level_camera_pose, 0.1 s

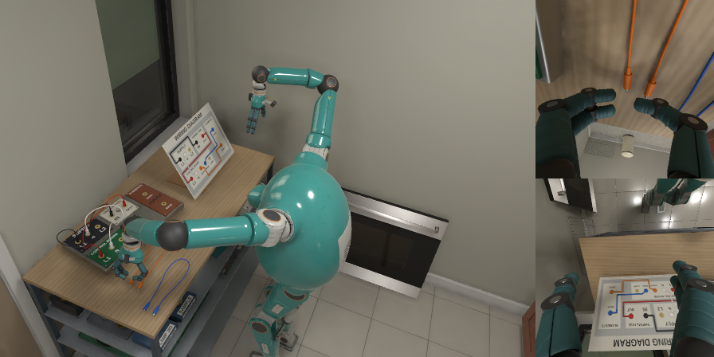R 22 1057 1647, 0 100 0, -38 0 -93, 126, tips 0 -75 146, 12 74 147, -12 74 147. L -426 1347 986, -13 97 -22, 97 8 -21, 22, tips 0 20 129, 12 -19 130, -12 -19 131. Base. Camera 1386, 4 64 76, 100 -7 0
R506764662500600500462500407126t500500500i500500500m500500500 L393837496487597478597508479022t500500500i500500500m500500500 B500500500

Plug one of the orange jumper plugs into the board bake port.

L394840499487597478597508479022i500499500m500500501
